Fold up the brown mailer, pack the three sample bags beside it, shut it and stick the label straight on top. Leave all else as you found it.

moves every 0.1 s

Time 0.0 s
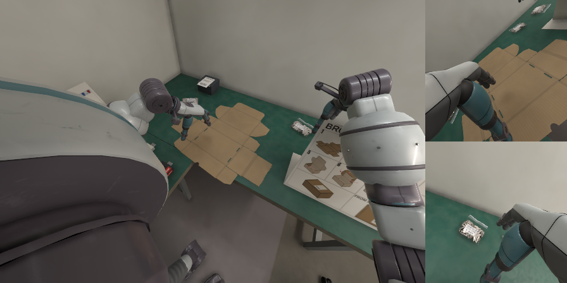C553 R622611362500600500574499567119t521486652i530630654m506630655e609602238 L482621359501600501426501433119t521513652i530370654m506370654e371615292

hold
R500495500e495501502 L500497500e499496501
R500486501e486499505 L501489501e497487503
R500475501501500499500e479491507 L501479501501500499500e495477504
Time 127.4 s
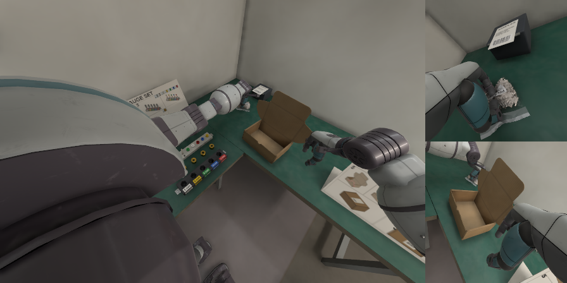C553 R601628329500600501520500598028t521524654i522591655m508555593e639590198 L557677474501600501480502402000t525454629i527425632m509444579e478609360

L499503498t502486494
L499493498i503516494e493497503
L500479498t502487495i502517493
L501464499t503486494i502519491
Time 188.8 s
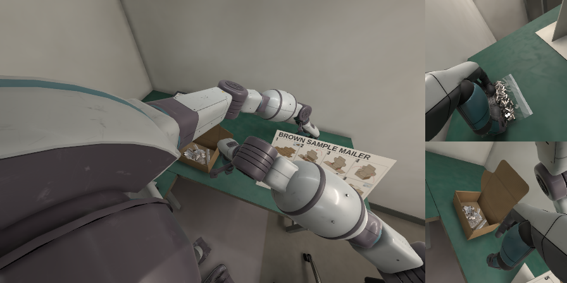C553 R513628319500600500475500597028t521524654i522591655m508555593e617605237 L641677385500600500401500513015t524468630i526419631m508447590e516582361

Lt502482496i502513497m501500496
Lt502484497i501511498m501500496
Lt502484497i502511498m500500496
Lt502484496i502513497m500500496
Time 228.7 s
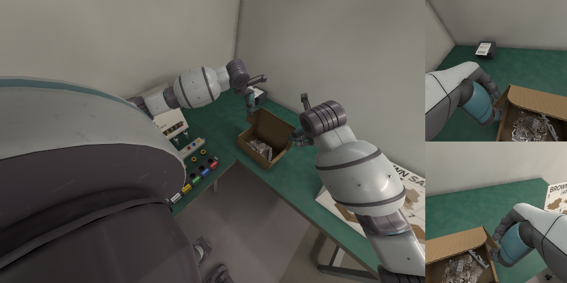C553 R592626347476591532597523507021t521537653i528578653m506578654e616612227 L551625396527591470476477406022t521465653i530422653m506423654e421598359

R522488476503489497500t500491500i505512500m500510500e522491464 L482488525501510496500t500510501i500489500m500489501
R516497485504485496500t500491500i501512501m500511500e519494464 L490498518503515494500t500509500i500489501m500489500
R511502493505483496500i499507501e514496467 L495502514504516493500t500505500i500493502
R508503498506483495500m500504500e512496469 L498503510504517493500t500502500
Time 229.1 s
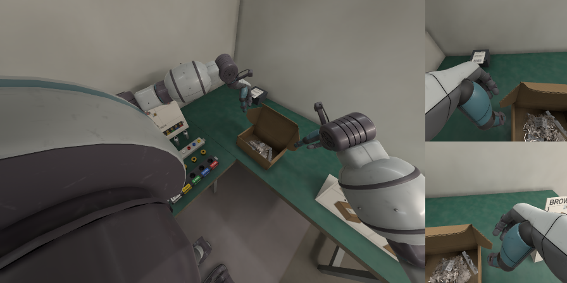C553 R599623341474591533594516530045t521526653i531591654m506591654e624609213 L546623405528591468454484413046t521476653i529409654m506409654e413593359

R507504499507483495500 L499504508504517492500
R507505498507483495500 L500506506504517492500
R507505499507483495500 L501505506504517492500
R506505500507483495500 L501505506504517493500
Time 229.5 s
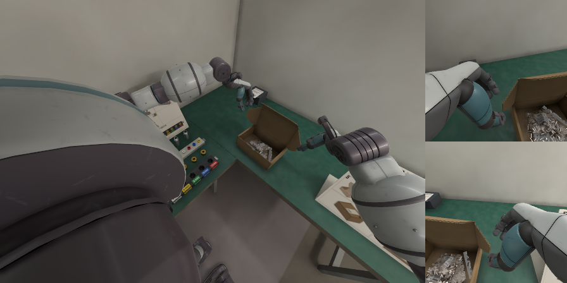C553 R602625340474590534586506550046t521525653i530592654m506592654e628607202 L546624408529590467434494425047t521476653i529408655m506409654e410593358

R506506500506483495500 L501506506503516493500
R506506501506483495500 L502506506503516492500
R507506502507483495500e507492478 L503505506504517492500
R507506504507483495500 L505505506504517493500
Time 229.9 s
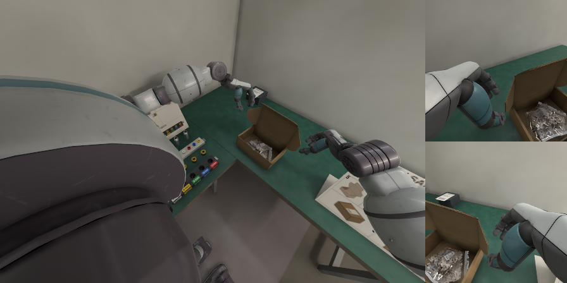C553 R605627341472589535569493572046t521525653i530591654m506591654e631605193 L547627410530589465416507446046t521476653i529408655m506409654e412596357

R509505506506483495500 L508504507504517493500
R510505514506483495500 L516505506504517493500
R512503526506484495500 L528504506504516493500
R506502533505487496500 L533502499504512495500
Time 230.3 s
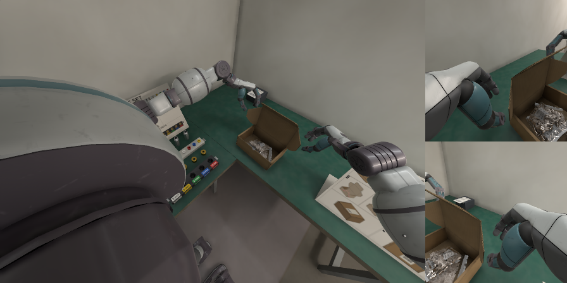C553 R609629348471589536549482585046t521525653i530591654m506592654e634601192 L556628413531588463407519468046t521476653i529408655m506409654e424603358

R493502532 L529501487502506498500
R483501527e495504527 L521501478501502500500
R477499522501500500500 L515499475
R478499518 L513498475e498502498
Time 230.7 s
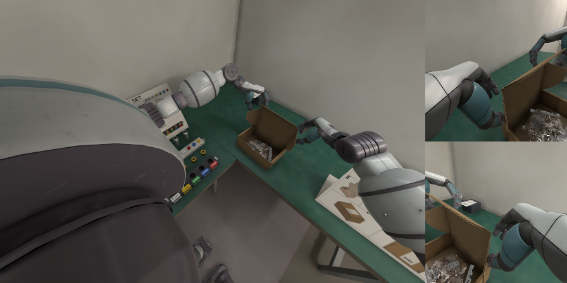C553 R602629359470588536546480587047t520524653i530591654m506592654e632601203 L564628404530588464406520471047t520476653i529408655m506409654e430606358

R480499517 L512499476
R485500513 L509501482t502499500
R491501507t503501501 Lt504498500
hold
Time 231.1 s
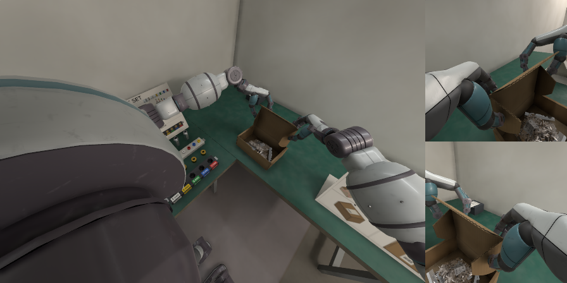C553 R597629363470588536546480587047t519524653i530591654m506592654e629603208 L567628399529588464406520471047t519476653i529408655m506409654e430606358

R499500500t504502501 Lt504498500
Rt504502500 Lt504498500
R495501495503500497500t505502500 L495501495502499496500
R486503485508499491500 L483503487507498490500t505498500e463503484
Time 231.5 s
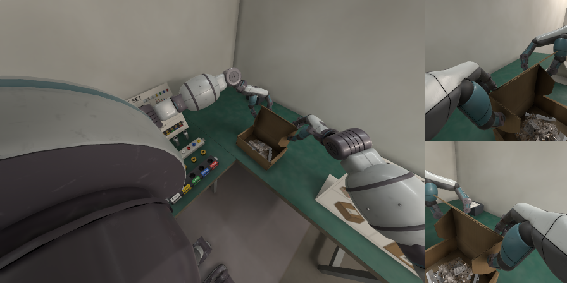C553 R596629362471588537545478587047t521524653i530591654m506592654e629604207 L566629398531588465407522471047t520476653i529408655m506409654e428607357

R478506477511499486500 L474505480511499486500t504498500e448501478
R475507477513500485500 L473506479513499484500t503498500
R477510481513500485500 L477510481512500484500
R480515483513500485500 L480515483512500485500i501502500
